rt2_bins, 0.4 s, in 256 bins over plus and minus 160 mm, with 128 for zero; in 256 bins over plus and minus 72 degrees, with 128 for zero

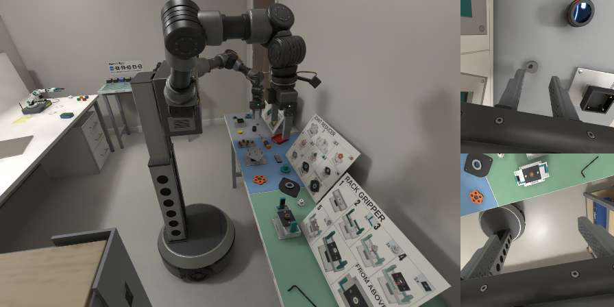R 380 -533 492, 0 0 -100, 0 -100 0, 110. L 529 443 69, -1 0 -100, -100 1 1, 36. Base. Camera 167 -1154 818, 8 83 -55, 99 -12 -4

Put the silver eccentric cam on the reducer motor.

0 128 128 128 128 128 128 0 129 131 125 128 128 129 172 128 128 128
